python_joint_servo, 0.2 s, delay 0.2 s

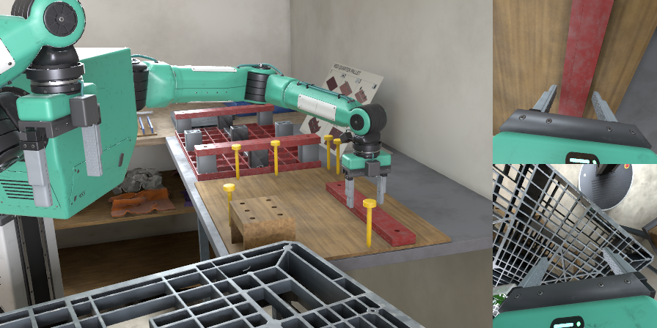R joints 124 85 -86 133 -61 114 -125, 327 -385 337, 0 0 -100, 0 100 0, 110. L joints 78 54 -88 86 84 -83 -27, 637 383 42, -1 0 -100, 86 51 -1, 70. Torso joints 643. Base. Camera 768 -1018 576, -29 91 -29, 96 29 -4
right.servo_j([2.161, 1.480, -1.506, 2.317, -1.056, 1.995, -2.189])
right.gripper.move(0.110)
left.servo_j([1.366, 0.946, -1.527, 1.504, 1.462, -1.445, -0.473])
left.gripper.move(0.070)
torso.move(0.643)
base.move(0.000, 0.000, 0.000)

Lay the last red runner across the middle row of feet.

right.servo_j([2.162, 1.479, -1.505, 2.317, -1.056, 1.995, -2.188])
left.servo_j([1.358, 0.939, -1.557, 1.493, 1.459, -1.406, -0.474])
